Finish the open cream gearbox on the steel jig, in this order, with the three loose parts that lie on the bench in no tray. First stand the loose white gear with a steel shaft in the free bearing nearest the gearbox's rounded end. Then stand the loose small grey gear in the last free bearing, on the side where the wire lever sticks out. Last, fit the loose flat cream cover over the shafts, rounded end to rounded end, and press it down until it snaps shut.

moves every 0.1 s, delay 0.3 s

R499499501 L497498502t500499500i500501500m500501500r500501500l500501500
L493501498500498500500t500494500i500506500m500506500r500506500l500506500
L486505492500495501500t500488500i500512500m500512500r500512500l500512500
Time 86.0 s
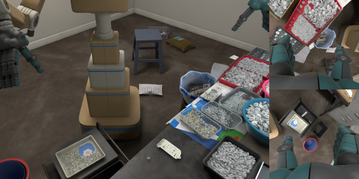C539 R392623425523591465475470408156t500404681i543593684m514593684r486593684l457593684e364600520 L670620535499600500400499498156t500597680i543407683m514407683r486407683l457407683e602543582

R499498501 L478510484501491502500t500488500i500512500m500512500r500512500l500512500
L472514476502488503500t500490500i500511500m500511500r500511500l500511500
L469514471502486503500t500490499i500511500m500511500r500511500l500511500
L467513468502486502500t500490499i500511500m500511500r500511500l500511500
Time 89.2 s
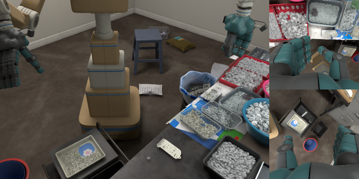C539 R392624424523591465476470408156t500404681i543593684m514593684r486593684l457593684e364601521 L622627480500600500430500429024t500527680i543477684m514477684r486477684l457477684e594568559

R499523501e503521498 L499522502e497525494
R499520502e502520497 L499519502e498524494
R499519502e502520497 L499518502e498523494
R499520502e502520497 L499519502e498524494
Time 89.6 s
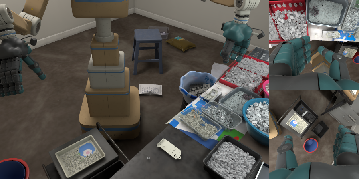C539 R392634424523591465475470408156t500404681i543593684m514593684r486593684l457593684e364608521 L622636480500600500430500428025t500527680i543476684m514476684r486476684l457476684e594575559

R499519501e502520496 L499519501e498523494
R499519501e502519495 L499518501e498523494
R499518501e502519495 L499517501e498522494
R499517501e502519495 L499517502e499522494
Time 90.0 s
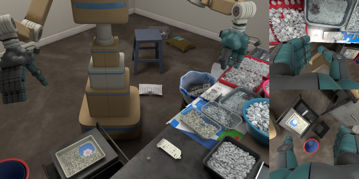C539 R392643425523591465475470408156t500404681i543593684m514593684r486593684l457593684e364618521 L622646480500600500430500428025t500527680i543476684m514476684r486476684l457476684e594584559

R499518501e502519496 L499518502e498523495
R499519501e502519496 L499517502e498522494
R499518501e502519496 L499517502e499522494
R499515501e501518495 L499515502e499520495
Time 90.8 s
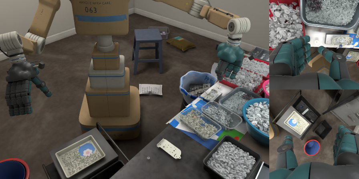C539 R392660425523591465475470408156t500404681i543593684m514593684r486593684l457593684e363636520 L622662480500600500431500428025t500527680i543476684m514476684r486476684l457476684e595601559

hold
hold
L501500494
L502501487
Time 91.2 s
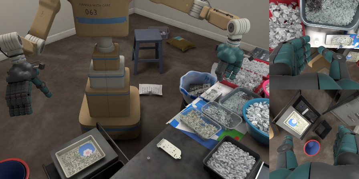C539 R392660425523591465475470408156t500404681i543593684m514593684r486593684l457593684e363639519 L622663480500600500430500428025t500527680i543476684m514476684r486476684l457476684e596602559

L501500490
hold
hold
hold
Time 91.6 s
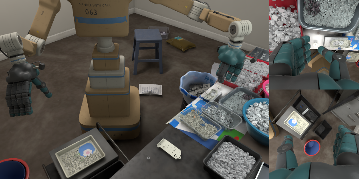C539 R392660425522591465475470408156t500404681i543593684m514593684r486593684l457593684e363639519 L623664476500600500430500428025t500527680i543476684m514476684r486476684l457476684e594604555

hold
hold
hold
hold
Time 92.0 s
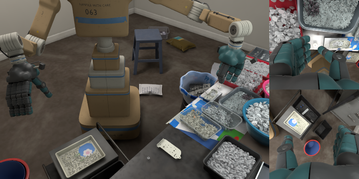C539 R392660425523591465476470408156t500404681i543593684m514593684r486593684l457593684e363639519 L623664476500600500430500428025t500527680i543476684m514476684r486476684l457476684e594604554

hold
L498507501t500498500i500502500m500502500r500502500l500502500
L497515501499499500500t500499500i500501500m500501500r500501500l500501500
L497518501t500493498i500503499m500503499r500503499l500503499
L498515501t500496500i500504500m500504500r500504500l500504500
L498512501t500495498i500503499m500503499r500503499l500503499
L499507501t500500501i500501500m500501500r500501500l500501500
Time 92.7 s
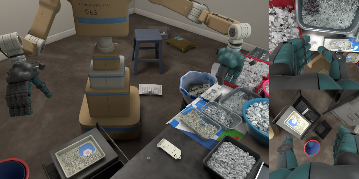C539 R392660425523591465476470408156t500404681i543593684m514593684r486593684l457593684e363639519 L622666476500600500431500428024t500527680i543477684m514477684r486477684l457477684e593607554

L499502502t500498500i500501500m500501500r500501500l500501500
Lt500492497i500503499m500503499r500503499l500503499
Lt500499500i500500501m500500501r500500501l500500501
Lt500494498i500502499m500502499r500502499l500502499
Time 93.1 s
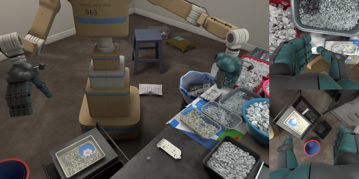C539 R392660425523591465476470408156t500404681i543593684m514593684r486593684l457593684e363639519 L622674476500600500431500428016t500522679i543480683m514480683r486480683l457480683e592610554

L499498501t500503502i500499501m500499501r500499501l500499501
Lt500502502i500501501m500501501r500501501l500501501
Lt500499502i500503501m500503501r500503501l500503501
Lt500497501i500505500m500505500r500505500l500505500
Lt500496501i500506500m500506500r500506500l500506500
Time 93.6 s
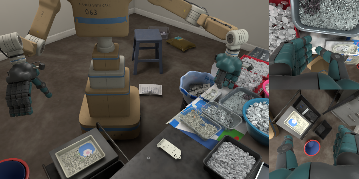C539 R392660425522591465476470408156t500404681i543593684m514593684r486593684l457593684e363639519 L622674476500600499431500428011t500519679i543481683m514481683r486481683l457481683e592610554

Lt500495500i500506500m500506500r500506500l500506500
Lt500495500i500505500m500505500r500505500l500505500
Lt500494500i500506500m500506500r500506500l500506500
Lt500498500i500501500m500501500r500501500l500501500
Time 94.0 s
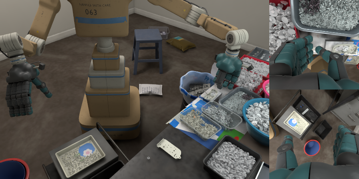C539 R392660425522591465475470408156t500404681i543593684m514593684r486593684l457593684e363639519 L622674476500600499431500428005t500518681i543486684m514486684r486486684l457486684e592610554

Lt500496498i500502499m500502499r500502499l500502499
Lt500494498i500503499m500503499r500503499l500503499
Lt500494498
hold
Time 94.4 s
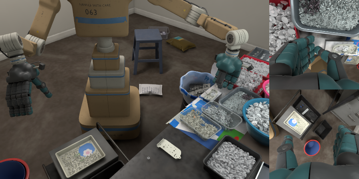C539 R392660425522591465476470408156t500404681i543593684m514593684r486593684l457593684e363639519 L622674476500600499431500428000t500513681i543491684m514491684r486491684l457491684e592610554

L499496501
L499487501
L499476501
L497468499
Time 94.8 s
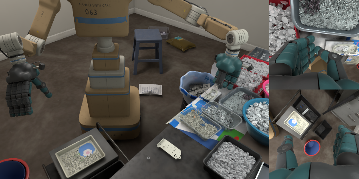C539 R392660425523591465476470408156t500404681i543593684m514593684r486593684l457593684e363639519 L622674476500600500431500428000t500513681i543492684m514492684r486492684l457492684e592610554

L493465494
L485474483
L478485472
L473495467
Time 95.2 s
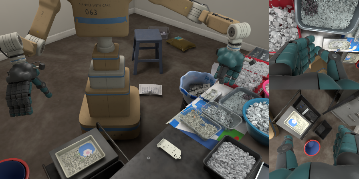C539 R392660425523591465476470408156t500404681i543593684m514593684r486593684l457593684e363639519 L621664475500600499431500428000t500513681i543492684m514492684r486492684l457492684e593606554

L472497466
L476498473
L483497481
L491498492
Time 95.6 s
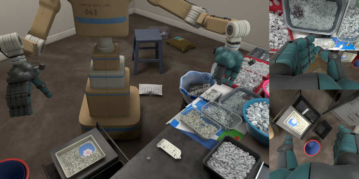C539 R392660424522591465475470408156t500404681i543593684m514593684r486593684l457593684e363639519 L614659464500600499431499428000t500513681i543492684m514492684r486492684l457492684e589607543

hold
hold
L500498502500500500500
hold
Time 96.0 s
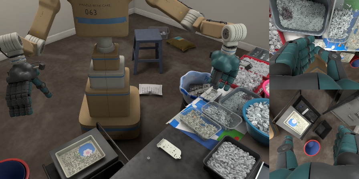C539 R392660425522591465476470408156t500404681i543593684m514593684r486593684l457593684e363639520 L606659455500600500431500428000t500513681i543492684m514492684r486492684l457492684e583609534

L499497501
hold
hold
hold
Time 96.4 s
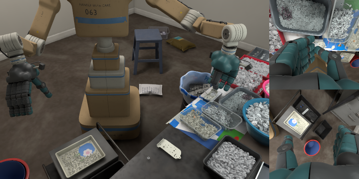C539 R392660425522591465475470408156t500404681i543593684m514593684r486593684l457593684e363639520 L606659455500600500431500428000t500513681i543492684m514492684r486492684l457492684e583609533

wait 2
L493500496
L488502491
L487506489
L490511492
L495513497
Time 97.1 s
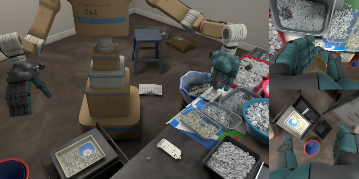C539 R392660425522591465476470408156t500404681i543593684m514593684r486593684l457593684e363639520 L606659454500600500431500428000t500513681i543492684m514492684r486492684l457492684e582610533

L498512500
L499506502
hold
hold
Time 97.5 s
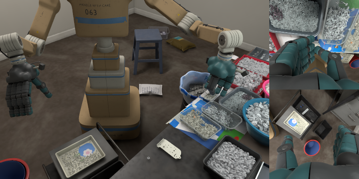C539 R392660424522591465476470408156t500404681i543593684m514593684r486593684l457593684e363639520 L602664450500600500431500428000t500513681i543492684m514492684r486492684l457492684e578612529

hold
L499500502
L499501502
L499501502
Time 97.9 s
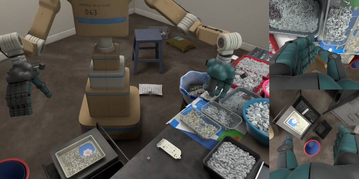C539 R392660425523591465475470408156t500404681i543593684m514593684r486593684l457593684e363639520 L602666450500600500431500428000t500513681i543492684m514492684r486492684l457492684e578613529

L499500501
L499500501
hold
L499500502
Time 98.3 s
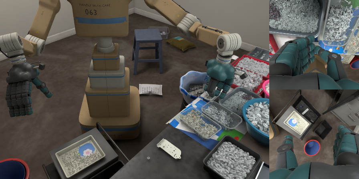C539 R392660425522591465475470408156t500404681i543593684m514593684r486593684l457593684e363639520 L602667450500600500431500428000t500513681i543492684m514492684r486492684l457492684e578614529

hold
L499501501
hold
hold
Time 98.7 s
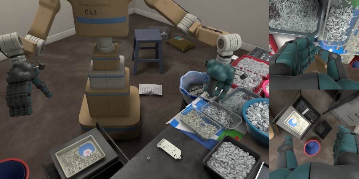C539 R392660425523591465475470408156t500404681i543593684m514593684r486593684l457593684e363639520 L602667450500600500431500428000t500513681i543492684m514492684r486492684l457492684e577614529

hold
hold
hold
L499498502
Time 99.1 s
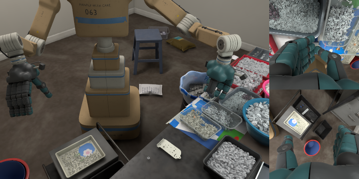C539 R392660425523591465476470408156t500404681i543593684m514593684r486593684l457593684e363639519 L602668450500600500431500428000t500513681i543492684m514492684r486492684l457492684e577614529

hold
hold
hold
hold
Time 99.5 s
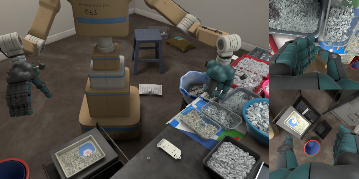C539 R392660425523591465476470408156t500404681i543593684m514593684r486593684l457593684e363639519 L602668450500600500431500428000t500513681i543492684m514492684r486492684l457492684e577614529

hold
hold
hold
hold
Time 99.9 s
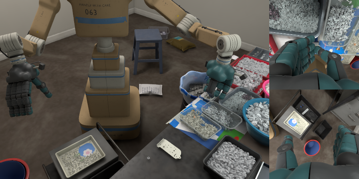C539 R392660425523591465475470408156t500404681i543593684m514593684r486593684l457593684e363639520 L602668450500600500431500428000t500513681i543492684m514492684r486492684l457492684e577614529

hold
Lt500497498i500500499m500500499r500500499l500500499
Lt500502499i500496500m500496500r500496500l500496500
Lt500507500i500492500m500492500r500492500l500492500
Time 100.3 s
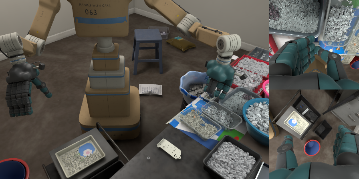C539 R392660425522591465475470408156t500404681i543593684m514593684r486593684l457593684e363639520 L602668450500600500431500428000t500513681i543492684m514492684r486492684l457492684e577614529

Lt500508500i500492500m500492500r500491500l500492500
Lt500508501r500491501
L499500502t500508501i500495501m500495501r500492501l500495501
Lt500508501
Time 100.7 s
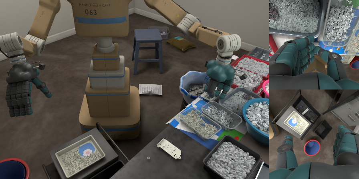C539 R392660425522591465475470408156t500404681i543593684m514593684r486593684l457593684e363639520 L602668450500600500431500428000t500513680i543491683m514491683r486491683l457491683e577614529

Lt500507501r500494501
L498500501t500507501
Lt500507502r500496501
hold
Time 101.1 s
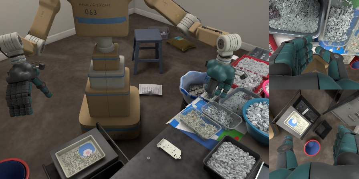C539 R392660425523591465476470408156t500404681i543593684m514593684r486593684l457593684e363639519 L602668450500600500431500427009t500518679i543483683m514483683r486483683l457483683e577614529

Lt500507503
hold
Lt500508503
Lr500497500
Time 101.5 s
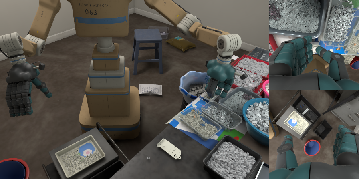C539 R392660425523591465476470408156t500404681i543593684m514593684r486593684l457593684e363639519 L602668451500600500431500428011t500519679i543482684m514482684r486482684l457482684e577614529

hold
Lt500508503
Lr500498500
hold
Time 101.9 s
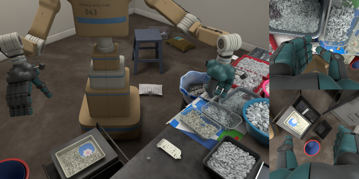C539 R392660425523591465475470408156t500404681i543593684m514593684r486593684l457593684e363639519 L602668451500600500431500428012t500520680i543482684m514482684r486482684l457482684e577614529

Lt500508503
hold
L497498500t500509503r500497500
L497489500
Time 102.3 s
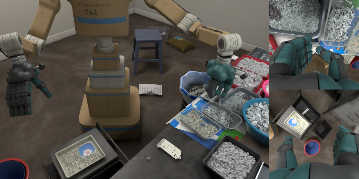C539 R392660425523591465475470408156t500404681i543593684m514593684r486593684l457593684e363639519 L602668451500600500431500428012t500520680i543482684m514482684r486482684l457482684e577614529

L497478500t500509503
L498472501t500502501r500498500
L499473502t500496499r500499500
L499483502t500495498
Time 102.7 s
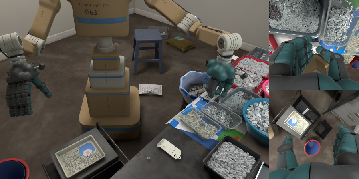C539 R392660424522591465475470408156t500404681i543593684m514593684r486593684l457593684e363639519 L602666450500600500431500428016t500524681i543482684m514482684r486482684l457482684e578613529

R499499501 Lt500495498r500499500
Lr500499500
Lr500499500
L499498502500501500500t500502500i500497500m500497500r500497500l500497500
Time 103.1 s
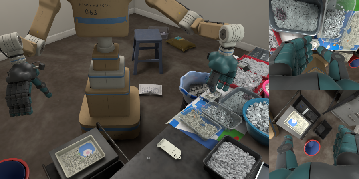C539 R392660425523591465476470408156t500404681i543593684m514593684r486593684l457593684e363639520 L602657450500600500431500428018t500525682i543482684m514482684r486482684l457482684e579609529

L500498503500505500500t500508500i500491500m500491500r500491500l500491500
L501499504500509500500t500513500i500486500m500486500r500486500l500486500
L503500504500513500500t500513500i500487500m500487500r500487500l500487500
L503500505499517500500i500492500m500492500r500492500l500492500
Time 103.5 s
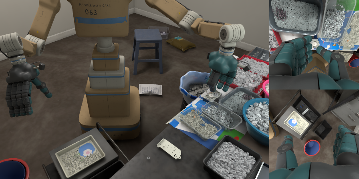C539 R392660424523591465476470408156t500404681i543593684m514593684r486593684l457593684e363639520 L602657450500600500431500428014t500522681i543482684m514482684r486482684l457482684e579609529

L503499505499518500500
L504499505500518500500
L503500505500518500500
L503500505500519499500
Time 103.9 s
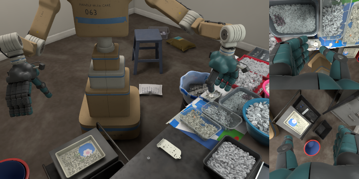C539 R392660424523591465476470408156t500404681i543593684m514593684r486593684l457593684e363639520 L603658451500600500418500443041t500534681i543467684m514467684r486467684l457467684e580610530

L503500505500519499500
L503500505500518500500
L503500506500518500500
L504499506500518500500
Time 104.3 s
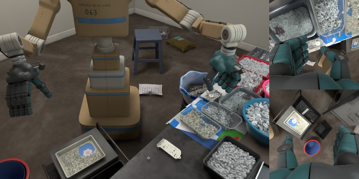C539 R392660425523591465475470408156t500404681i543593684m514593684r486593684l457593684e363639520 L605659453500600500406500465044t500537681i543466684m514466684r486466684l457466684e581610531

L504499505500518500500
L503499505500518500500
L503500506500518500500
L503499506500518500500
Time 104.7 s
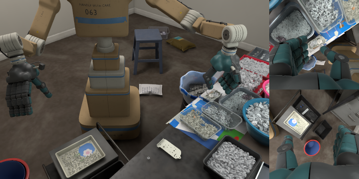C539 R392660425523591465476470408156t500404681i543593684m514593684r486593684l457593684e363639520 L607659455500600500400500496045t500537681i543466684m514466684r486466684l457466684e582609533

L503500505500518500500
L503500505499518500500
L503499505499518500500
L503499505500518499500
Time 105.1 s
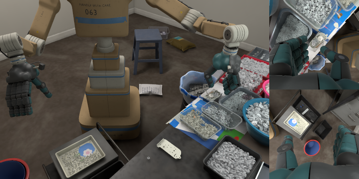C539 R392660425523591465476470408156t500404681i543593684m514593684r486593684l457593684e363639520 L609660456500600500403500524045t500537681i543466684m514466684r486466684l457466684e583609534

L503499506500518499500
L503499506500518500500
L504499505500518500500
L503499505500517500500
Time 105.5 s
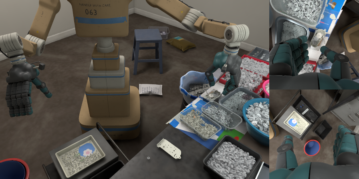C539 R392660425523591465476470408156t500404681i543593684m514593684r486593684l457593684e363639520 L611661458500600500414500551045t500537681i543466684m514466684r486466684l457466684e584609536

L502499504500513500500
L501499503500509500500
L500498503500505500500
hold
